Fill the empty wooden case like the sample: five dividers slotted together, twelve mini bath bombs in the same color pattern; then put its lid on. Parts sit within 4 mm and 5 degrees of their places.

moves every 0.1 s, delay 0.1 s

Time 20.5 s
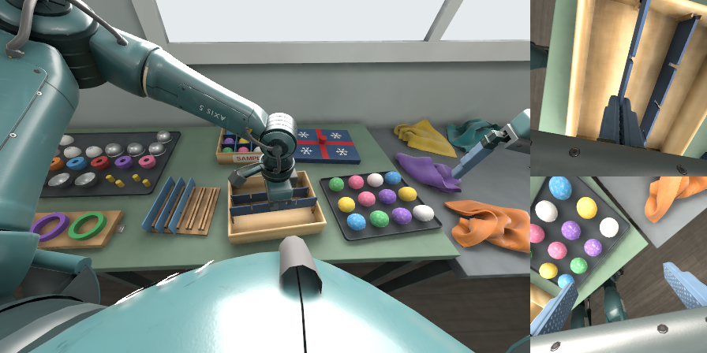C548 R607565302500600500588500452110e635529235 L507604315500600500486500599002e440514318 E508548

L500516501
L500509500
L500503500
hold
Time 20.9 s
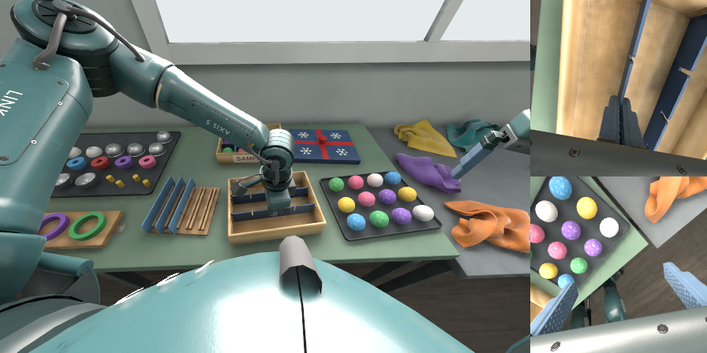C548 R607565302500600500588500452110e635529235 L507608315501600501486499599002e442516319 E508548

L500500500
L500500500500500500513
hold
hold
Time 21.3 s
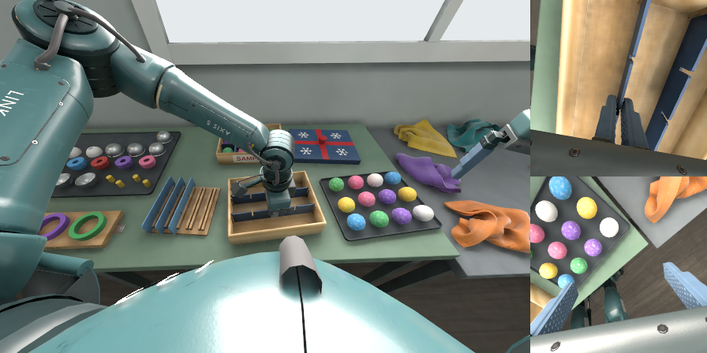C548 R607565302500600500588500452110e635529235 L507608315500600501486499599015e442516319 E508548

hold
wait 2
L500493500
L500485501
L500475501
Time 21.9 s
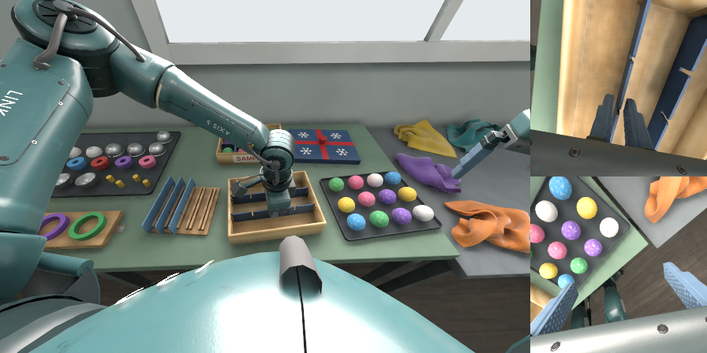C548 R607565302500600500588500452110e635529235 L507606315500600501486499599015e441514318 E508548

L498470500500502500516
L484479501500513501500
L469492503500525501500
L460499505499530500500
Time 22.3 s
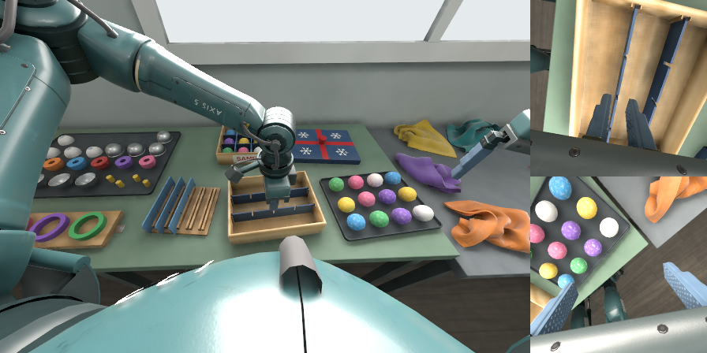C548 R607565302499600500588501452110e635529235 L502597316500600501499499600029e432511316 E508548

L459499505499531500500
L461499504500531500500e460503488
L461499504500532500500e462502485
L461499504500532500500
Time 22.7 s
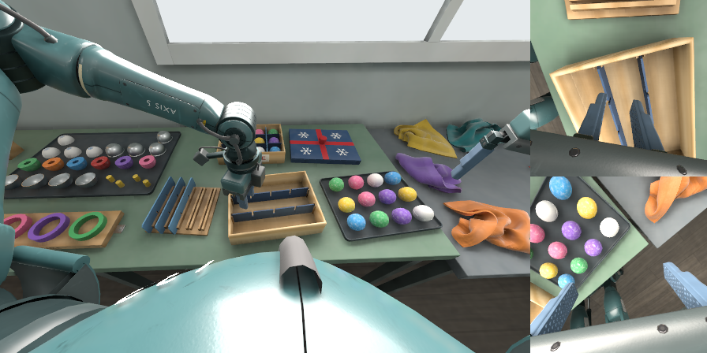C548 R607565302500600500588500452110e635529235 L485596318500600501543499590031e414513311 E508548

L460499505500532501500
L460499505500531501500
L461500505499531501500
L460500505500532500500
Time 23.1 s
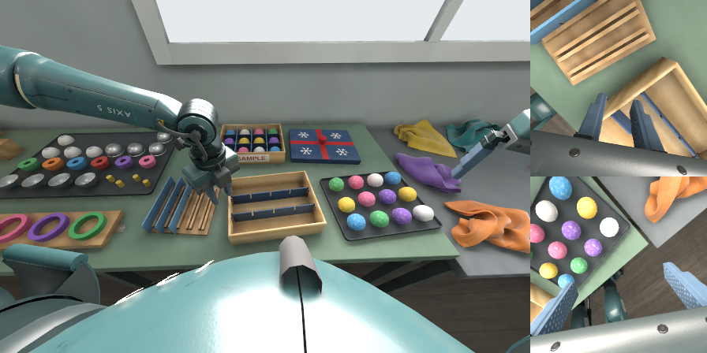C548 R607565302499600500588500452110e635529235 L468596320500600501579500561031e397517302 E508548

L461499504500532500500e469509473
L460499504500532501500
L462499505500531501500e470518471
L467499504500527500500
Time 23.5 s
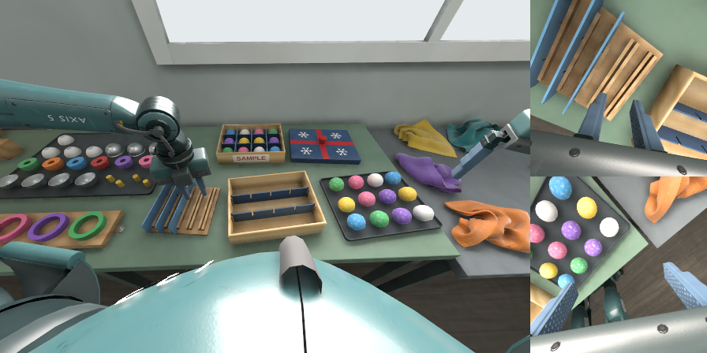C548 R607565302500600500588500452110e635529235 L451595322499600501598500520031e384522290 E508548

L474499503500521500500
L486499502500512501500
hold
hold
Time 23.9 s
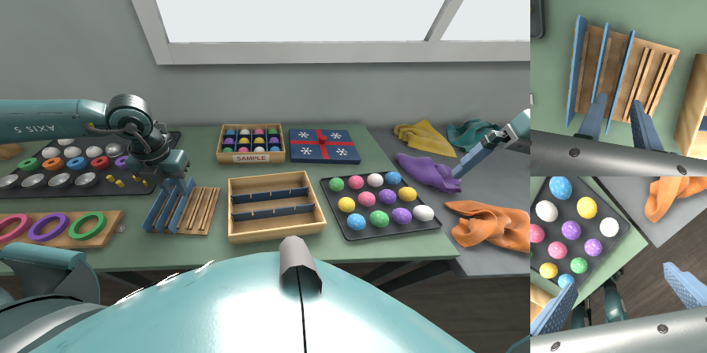C548 R607565302500600500588500452110e635529235 L442595323499600501600501494031e379526285 E508548

hold
L500513500500500500488
L500525500
L499529500
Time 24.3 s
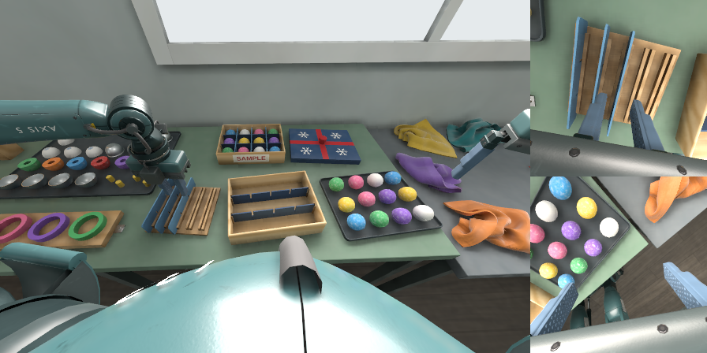C548 R607565302500600500588500452110e635529235 L442599323499600501600501494023e380527286 E508548

L499525500e501513504
L500515500
L500505500
hold
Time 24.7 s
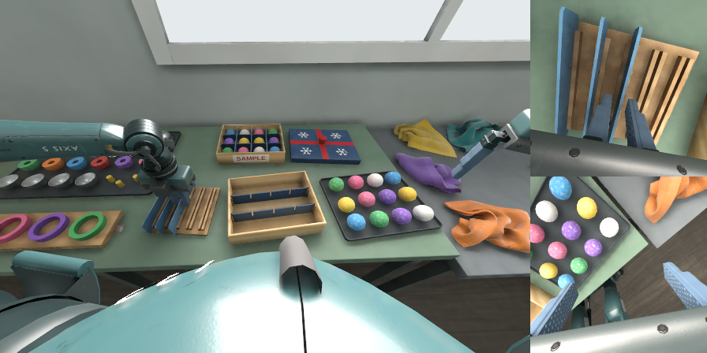C548 R607565302500600500588500452110e635529235 L442607323499600501600501494019e380531287 E508548

L500500500500499500481
hold
hold
hold
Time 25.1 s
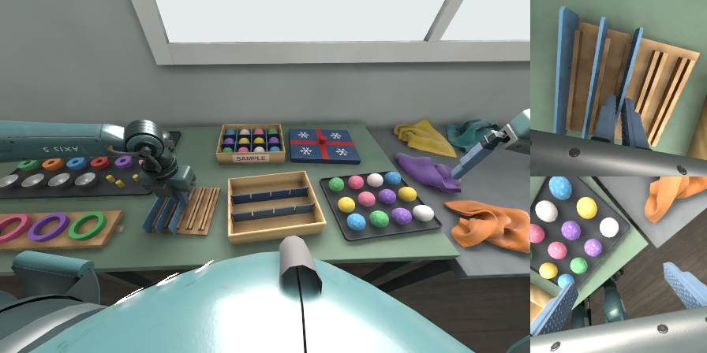C548 R607565302500600500588500452110e635529235 L442607323499600501600501495002e380531287 E508548

hold
hold
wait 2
L500494500
L500487500
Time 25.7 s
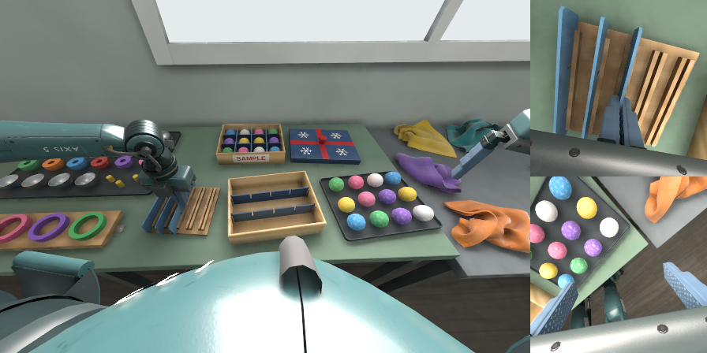C548 R607565302500600500588500452110e635529235 L442606323499600501600501495002e380530287 E508548

L500476500
L502467500
L509463500
L520465500500499500500
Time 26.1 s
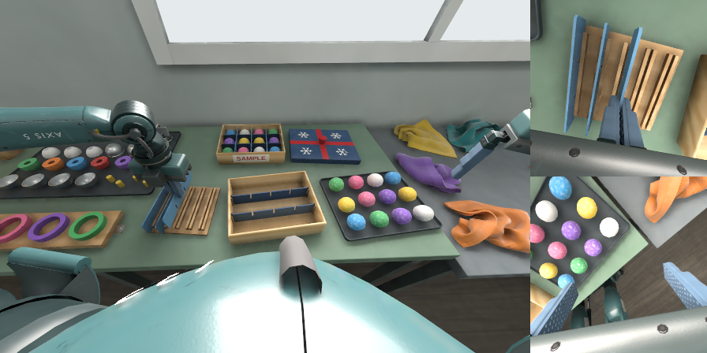C548 R607565302500600500588500452110e635529235 L444592323499600501600501495002e379527285 E508548

L535479501500498500500
L547493502500497500500e533481536
L553500502500496500500e540482539
L553501502500496499500e543486536
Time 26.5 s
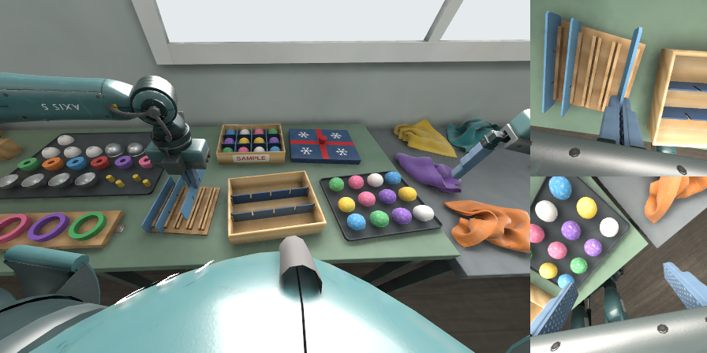C548 R607565302500600500588500452110e635529235 L461588323499600501600501499002e392519299 E508548

L553501501500496499500
L553502501500496499500
L553501501500496499500
L554501501500496499500
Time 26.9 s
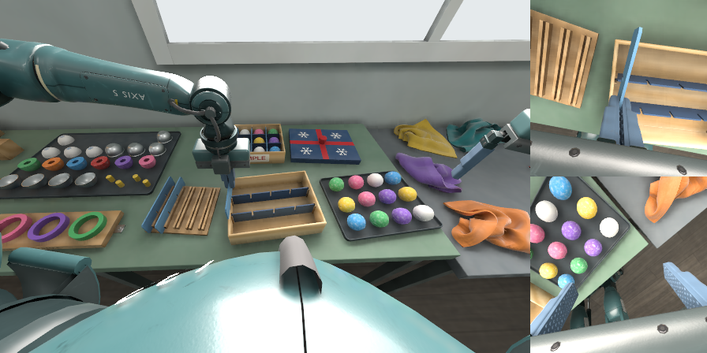C548 R607565302500600500588500452110e635529235 L487589324499600501600500506002e413517312 E508548

L553500502500496500500e552495518
L554501502500496500500e553496514
L553501502501496499500
L551501501501497499500
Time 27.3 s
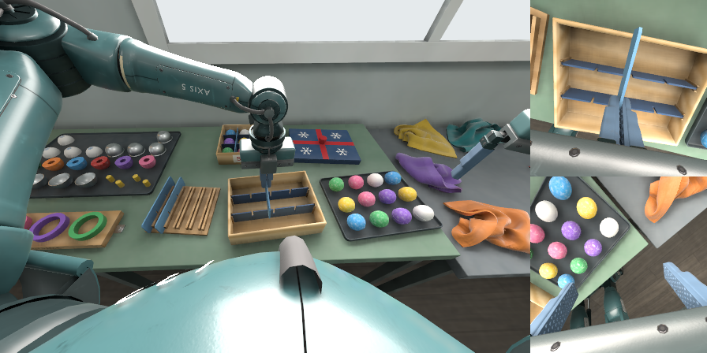C548 R607565302500600500588500452110e635529235 L510589324500600501599500512002e435516318 E508548

L541500501500497499500
L529500501
L515500501
hold
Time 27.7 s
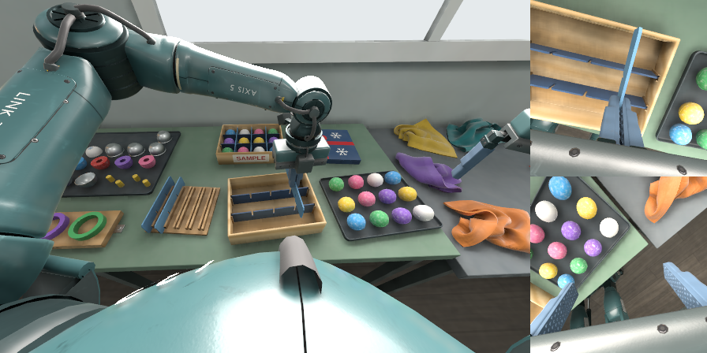C548 R607565302500600500588500452110e635529235 L521589325500600500599500514002e448517319 E508548

hold
hold
hold
L500508499497499500500
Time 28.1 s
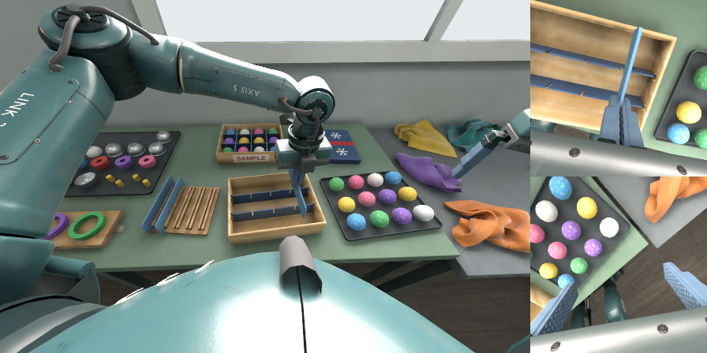C548 R607565302500600500588500452110e635529235 L521589325500600501599500514002e448517319 E508548

L500514497493499499500
L500515498
L499511500498500500500
L499507502
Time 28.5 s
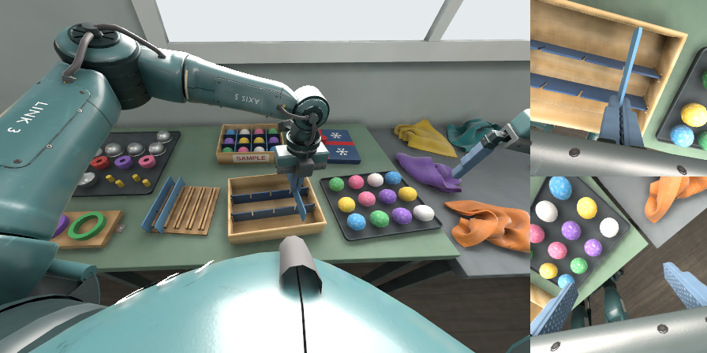C548 R607565302500600500588500452110e635529235 L521595324501600494599500515002e448522320 E508548

L500504504501500500500
L500505503504500501500
L500507500507500501500
L500509499
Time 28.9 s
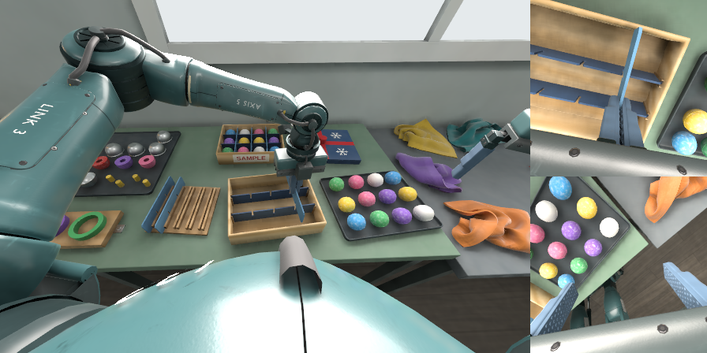C548 R607565302500600500588500452110e635529235 L521597325500600501599500515002e449522321 E508548

L500511499
L500516500e504505501
L500520500
L500520500
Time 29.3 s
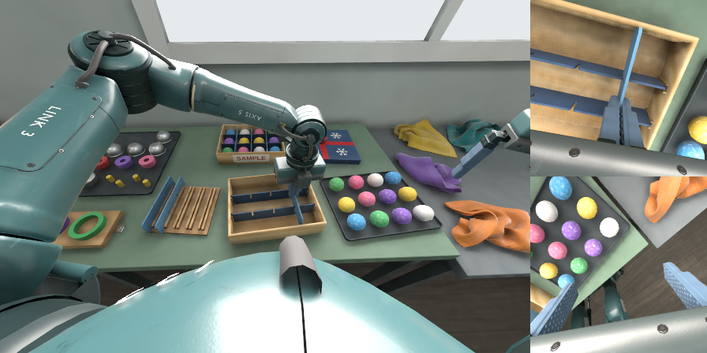C548 R607565302500600500588500452110e635529235 L521604325500600501599500515002e450524321 E508548

L500516500
L500510500
L500503500
hold
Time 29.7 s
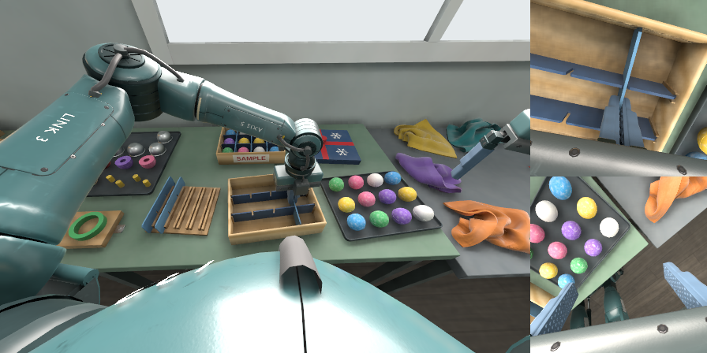C548 R607565302500600500588500452110e635529235 L521608325500600501599500515002e451527321 E508548

hold
L500501500500500500513
hold
hold
hold
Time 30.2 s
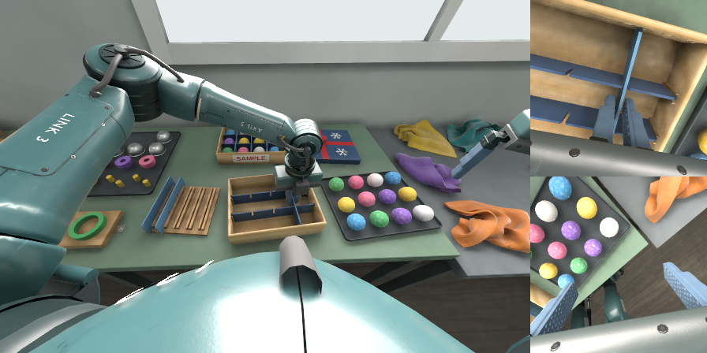C548 R607565302500600500588500452110e635529235 L521608325500600501599500515015e450527321 E508548

hold
hold
L500493500
L500485500
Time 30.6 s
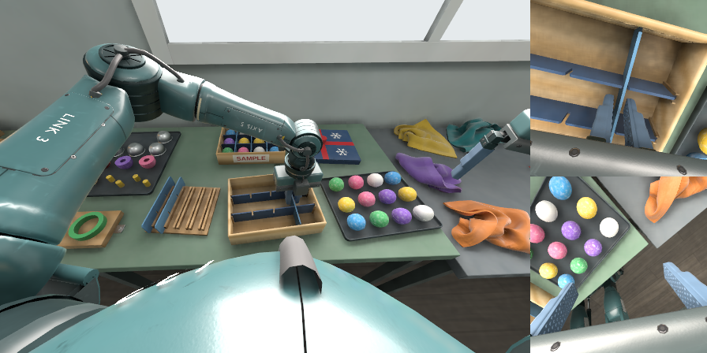C548 R607565302500600500588500452110e635529235 L521607325500600501599500515015e450526321 E508548

L500475500
L496470500500500500516
L478479500500501500500
L458492499500503500500
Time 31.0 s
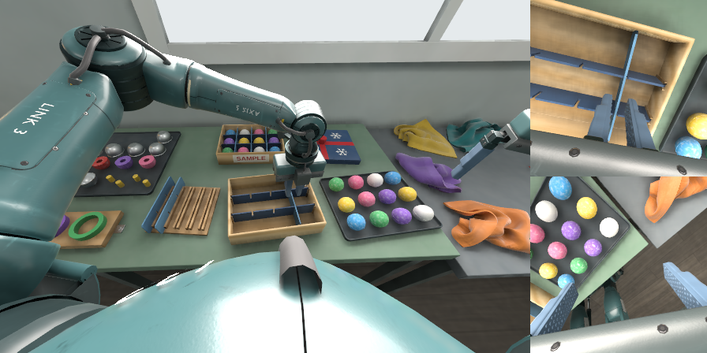C548 R607565302499600500588501452110e634529235 L517597325500600501599500514027e445521320 E508548

L447498499500504500500e451492494
L445499499500504501500
L446499498500503501500
L445500498500503500500
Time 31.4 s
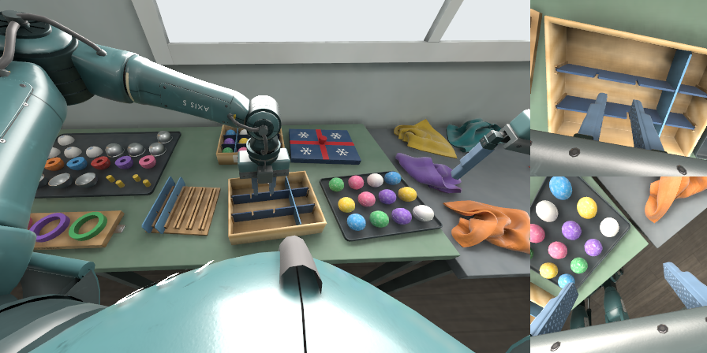C548 R607565302499600500588501452110e635529235 L494596324500600501600500509031e423519317 E508548

L445499499500504500500
L445499499500504501500
L446499499499504501500e453502471
L446498499499503501500
